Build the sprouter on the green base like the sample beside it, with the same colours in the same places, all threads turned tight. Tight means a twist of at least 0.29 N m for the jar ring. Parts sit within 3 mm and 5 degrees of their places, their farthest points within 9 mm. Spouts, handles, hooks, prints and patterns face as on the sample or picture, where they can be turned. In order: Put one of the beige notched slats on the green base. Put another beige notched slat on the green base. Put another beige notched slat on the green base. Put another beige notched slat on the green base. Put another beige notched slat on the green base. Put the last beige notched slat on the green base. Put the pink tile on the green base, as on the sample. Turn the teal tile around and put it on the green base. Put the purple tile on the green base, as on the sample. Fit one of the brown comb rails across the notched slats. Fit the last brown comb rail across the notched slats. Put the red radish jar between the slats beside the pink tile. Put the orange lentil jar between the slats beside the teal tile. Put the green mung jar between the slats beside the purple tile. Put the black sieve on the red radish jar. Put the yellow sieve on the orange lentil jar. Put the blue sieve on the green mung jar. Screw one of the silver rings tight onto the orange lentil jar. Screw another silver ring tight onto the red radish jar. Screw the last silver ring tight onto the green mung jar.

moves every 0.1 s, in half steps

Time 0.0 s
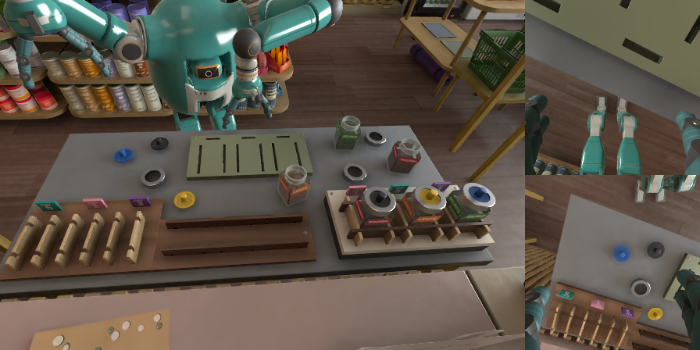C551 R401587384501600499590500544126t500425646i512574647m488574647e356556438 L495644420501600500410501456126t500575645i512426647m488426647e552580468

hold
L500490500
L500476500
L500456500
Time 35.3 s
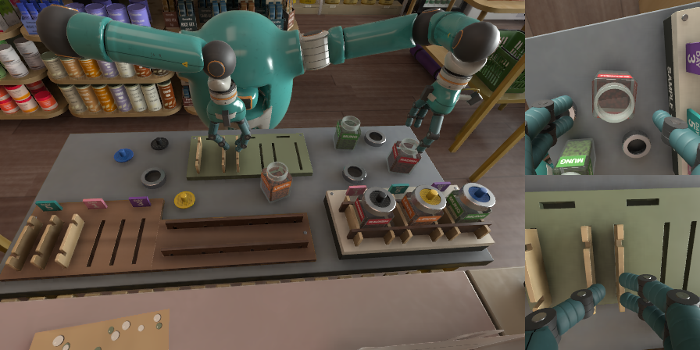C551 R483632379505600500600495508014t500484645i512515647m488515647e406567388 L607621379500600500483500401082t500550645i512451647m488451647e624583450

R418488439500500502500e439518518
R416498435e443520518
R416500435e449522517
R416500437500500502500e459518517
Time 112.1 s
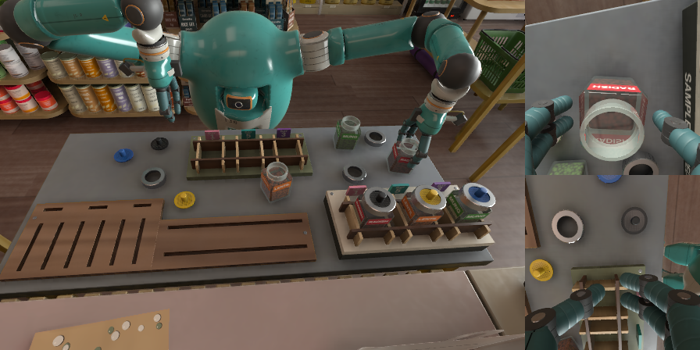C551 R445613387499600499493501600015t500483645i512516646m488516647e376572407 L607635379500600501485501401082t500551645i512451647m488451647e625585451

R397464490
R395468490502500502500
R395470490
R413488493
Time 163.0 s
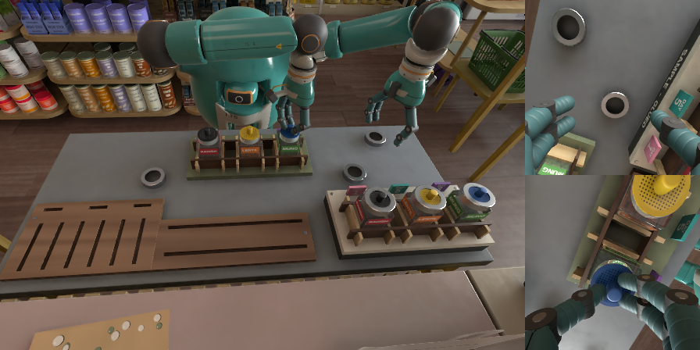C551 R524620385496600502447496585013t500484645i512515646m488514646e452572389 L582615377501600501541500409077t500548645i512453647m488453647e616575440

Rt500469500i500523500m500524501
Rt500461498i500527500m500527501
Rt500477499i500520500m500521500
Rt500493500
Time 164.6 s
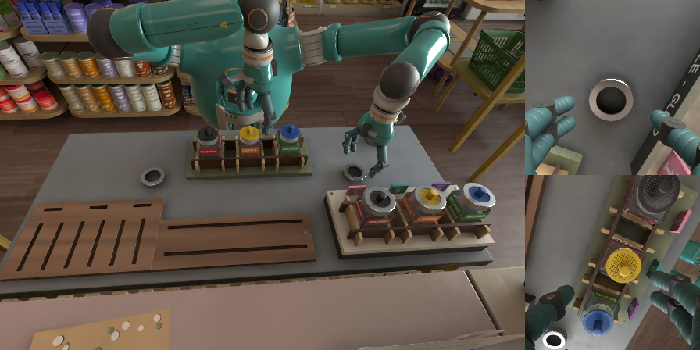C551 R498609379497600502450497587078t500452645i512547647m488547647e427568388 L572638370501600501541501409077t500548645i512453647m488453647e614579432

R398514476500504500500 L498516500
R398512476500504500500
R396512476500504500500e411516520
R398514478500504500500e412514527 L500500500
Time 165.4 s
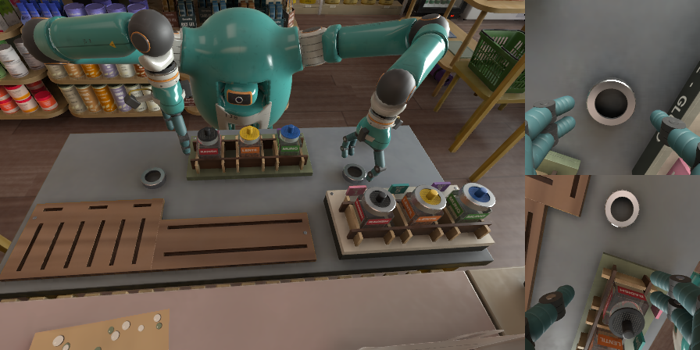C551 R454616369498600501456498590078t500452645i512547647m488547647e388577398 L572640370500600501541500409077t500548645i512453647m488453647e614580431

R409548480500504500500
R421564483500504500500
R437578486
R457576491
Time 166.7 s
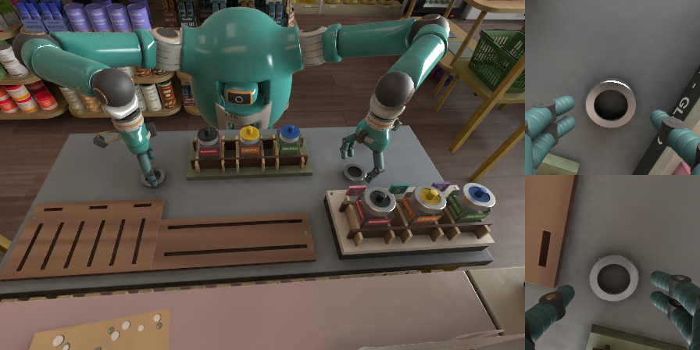C551 R434640365499600500459499591078t500452645i512547647m488547647e373588407 L572643370500600501541500409077t500548645i512453647m488453647e614581431

L502538500
L500528500
L500514502
hold
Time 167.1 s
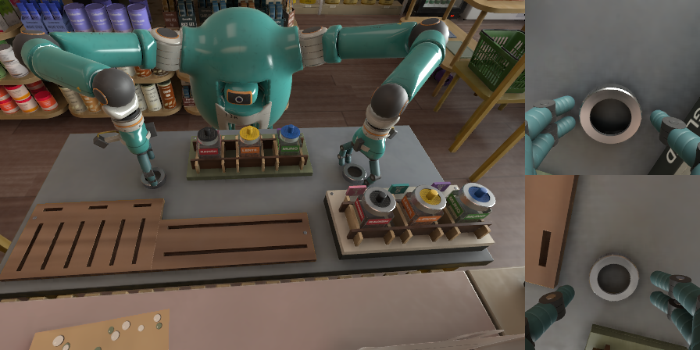C551 R434640364499600500459499591078t500452645i512547647m488547647e373588407 L572648370500600501541501409077t500548645i512453647m488453647e615583431

hold
hold
Lt500494500i500505500m500505500
hold
Li500505500m500505500
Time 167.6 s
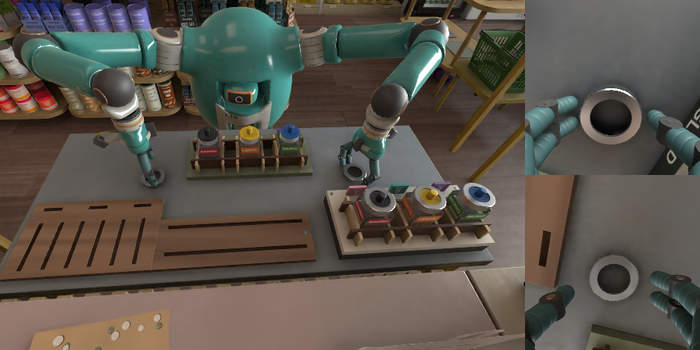C551 R434640365499600500459499591078t500452645i512547647m488547647e373587407 L572648370500600501541501409069t500543645i512457647m488457647e615583431

Lt500495500i500505500m500505500
Lt500495500i500505500m500505500
Lt500495500i500505500m500505500
Lt500495500i500505500m500505500
Lt500495500i500505500m500505500
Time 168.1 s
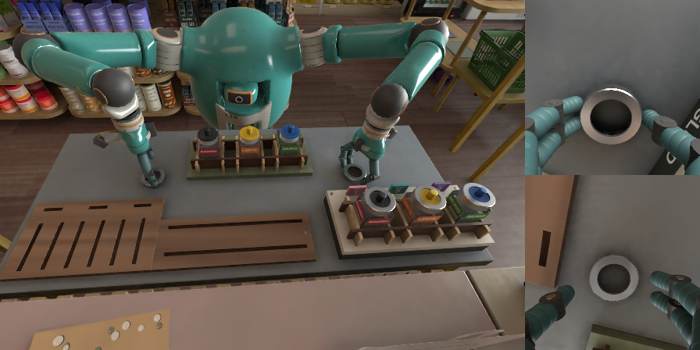C551 R434640365499600500459499591078t500452645i512547647m488547647e373587407 L572648370500600501541501409057t500538645i512463647m488463647e615583431

Lt500499500i500501500m500501500
Lt500492499i500506499m500506499
Lt500483497i500512498m500513498
Lt500477494i500517496m500517496
L500488500i500517497m500517497
L498466500t500477494i500519497m500519497
L492440500
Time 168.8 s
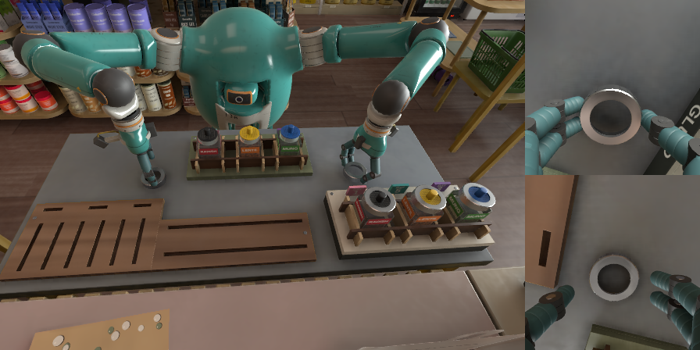C551 R434640364499600501459499591078t500452645i512547647m488547647e373588407 L572645370500600501541500409054t500535645i512464646m488464646e615582431

L482420503
L468412506500500502500m500519496e482466495
L452414509
L437426512498500502500
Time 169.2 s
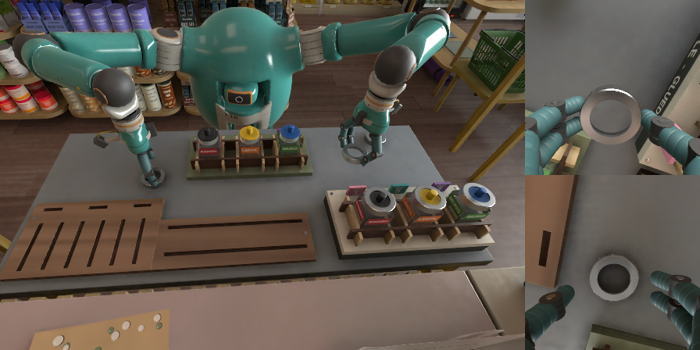C551 R434640365499600500459499591078t500452645i512547647m488547647e373588407 L565627371499600500541501409054t500535645i512464647m488464647e611575430

L425438513498500504500
L415452515498500506500
L409464516500498506500
L405472516500498506500e456468473
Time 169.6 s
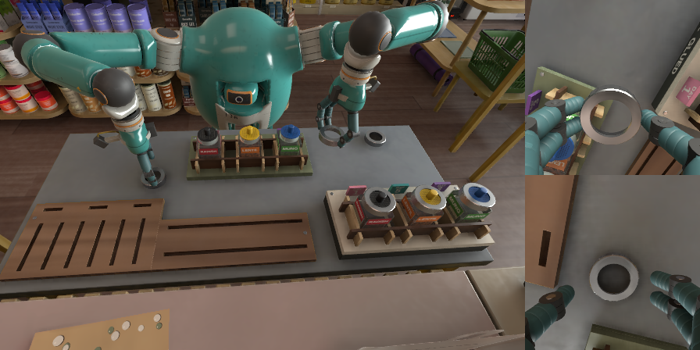C551 R434640365499600501459499591078t500452645i512547647m488547647e373588407 L547616374496600499542501409054t500535645i512464647m488464647e604570424

L403480516498500506500e454470473
L403484518498500506500
L403488518498498506500
L403488516498498506500
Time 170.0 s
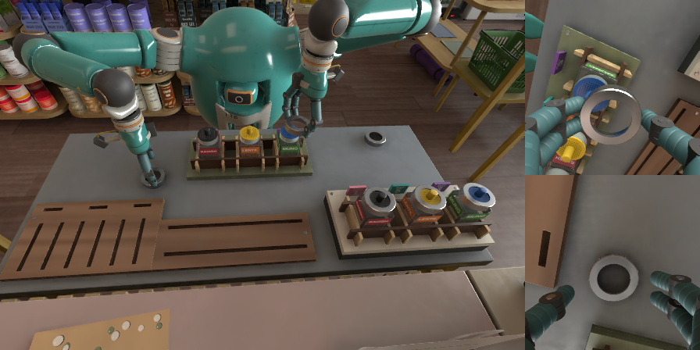C551 R434640365499600501459499591078t500452645i512547647m488547647e373587407 L525612378492600498543501410054t500535645i512464647m488464647e593564418

L403490518498500506500
L403500516498500506500
L409518516498498506500e444488475
L431534512e457494481
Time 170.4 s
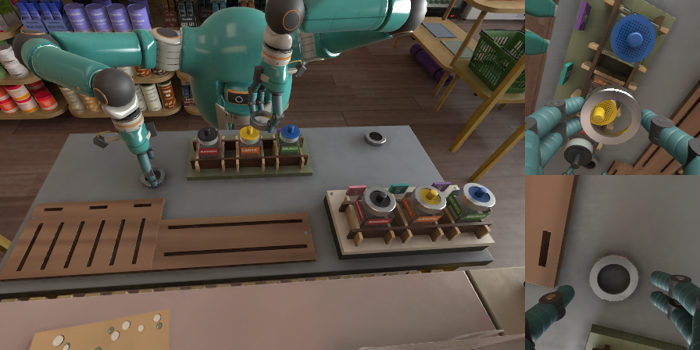C551 R434640365499600501459499591078t500452645i512547647m488547647e373587407 L504613381488599496543502410054t500535645i512464647m488464647e580561411

L464542506
L488534501
L498518500
L500504500500500502500
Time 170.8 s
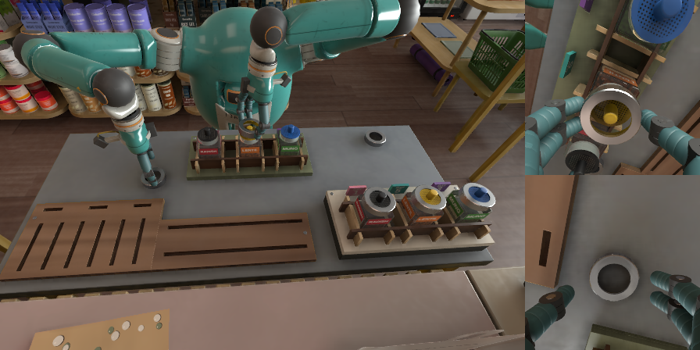C551 R434640364499600500459499591078t500452645i512547647m488547647e373587407 L499619382488599496543502410054t500535645i512464647m488464647e577562409

hold
hold
L502504500
L500508500498500500500
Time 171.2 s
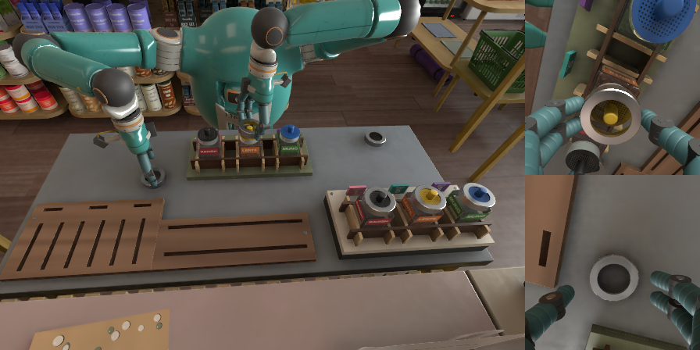C551 R434640365499600500459499591078t500452645i512547647m488547647e373587407 L499620382487599496543502410054t500535645i512464647m488464647e578562409

L500510500
L500508500
L498506500502500498500
L494504498502500494500
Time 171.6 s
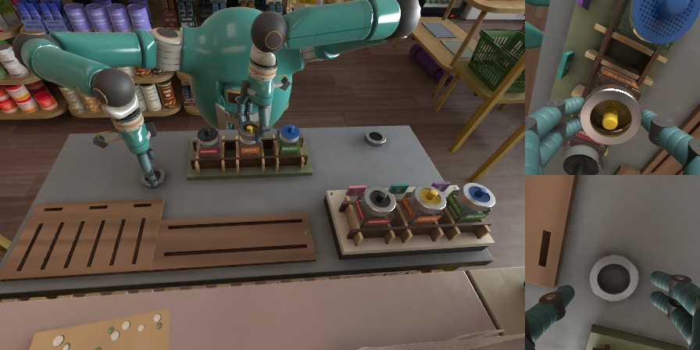C551 R434640365499600500459499591078t500452645i512547647m488547647e373587407 L499621382488599496543502410054t500535645i512464647m488464647e578562409

L494504498503500490500
L496502498505500488500
L498504498507500488500
L498504500505500488500
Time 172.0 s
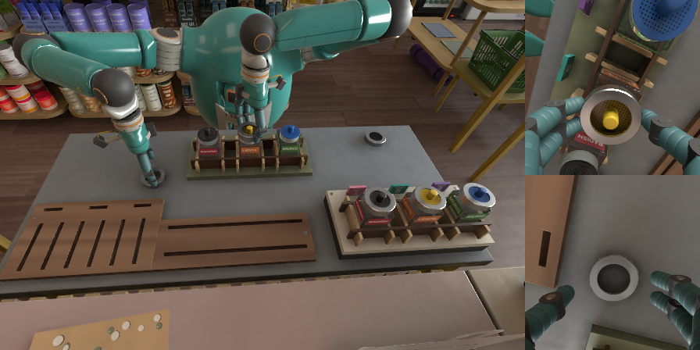C551 R434640365499600500459499591078t500452645i512547647m488547647e373587407 L498622382496600500544501410054t500535645i512464647m488464647e572562407

L498506500504500492500
L500504500
hold
hold
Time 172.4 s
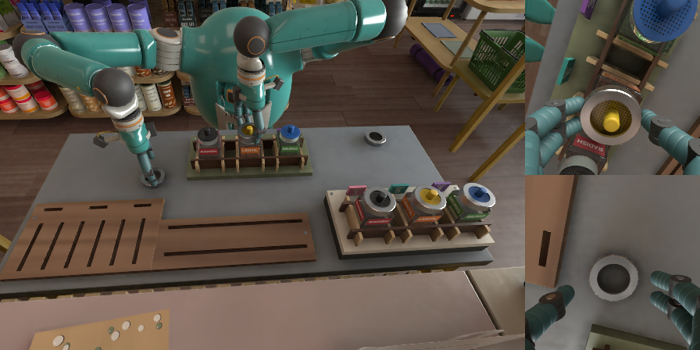C551 R434639365499600500459499591078t500452645i512547647m488547647e373587407 L498623382500600501544501410054t500535645i512464647m488464647e570562406

hold
L500502500500544500500
L500502500500588500500
L500502500500602500500
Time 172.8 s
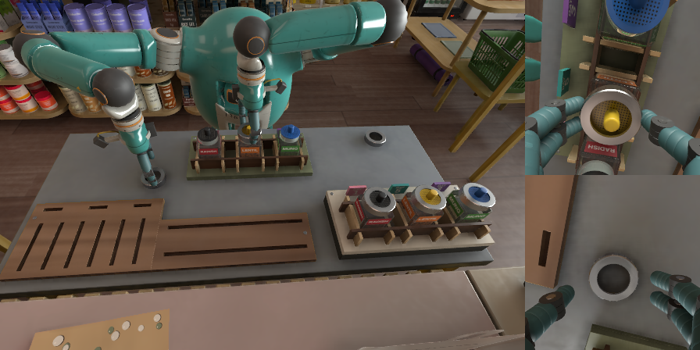C551 R434640365499600500459499591078t500452645i512547647m488547647e373587407 L498623382500600501513501401054t500535645i512464647m488464647e570564404

L498502500500602500500e499522486
L498502500500604500500
L498502500500604500500
L498502500500602500500
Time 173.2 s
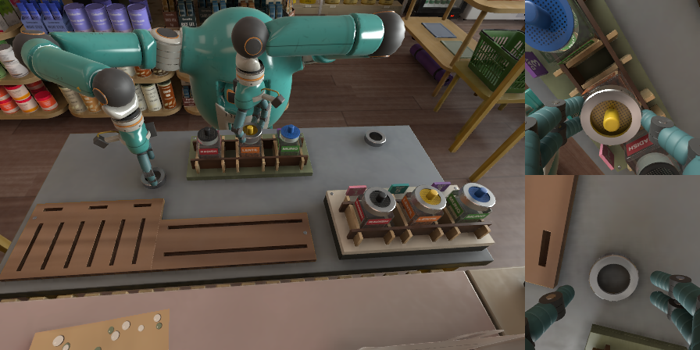C551 R434640365499600500459499591078t500452645i512547647m488547647e373588407 L498623382501600501440502420054t500535645i512464647m488464647e570570401

L498502500500602500500e493522486
L498502500500604500500
L498502500500604500500
L498502502500604500500e495518490
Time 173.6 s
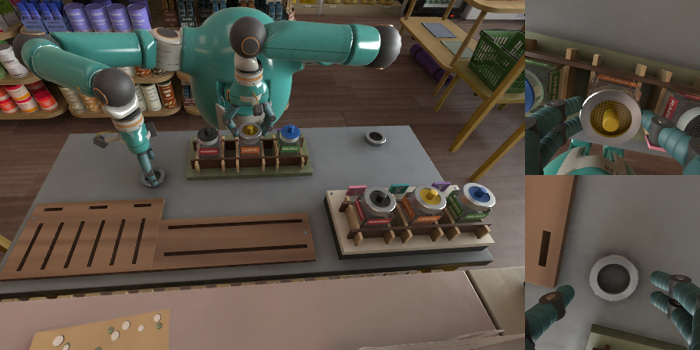C551 R434640365499600500459499591078t500452645i512547647m488547647e373588407 L498623382502600501401502486054t500535645i512464647m488464647e569575398

L498502502500602500500
L500504502500602500500
L500502502500604500500
L500502502500604500500e498512494
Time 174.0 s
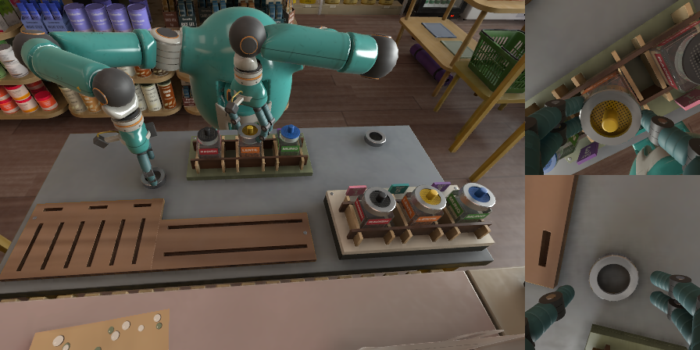C551 R434640365499600500459499591078t500452645i512547647m488547647e373587407 L497623382502600500420502559054t500535645i512464647m488464647e569580396

L500502502500602500500e502496502
L502502502500604500500
L502502502500604500500e502506498
L502502502500602500500e504494502
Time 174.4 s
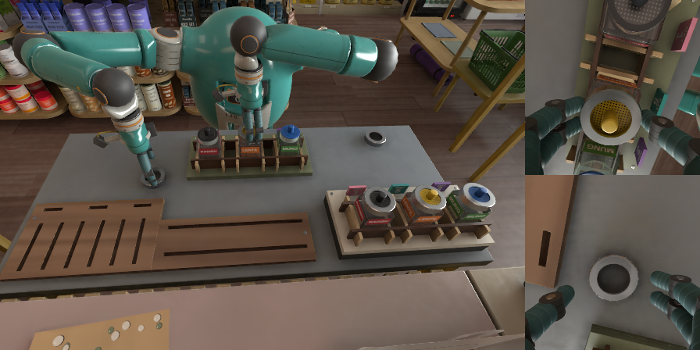C551 R434640365499600501459499591078t500452645i512547647m488547647e373587407 L498623383501600499485501599054t500535645i512464647m488464647e569580396

L502502502500602500500
L502502502500602500500e504514496
Re502494500 L502504500500604500500e506500500
L502502500500604500500e506494504
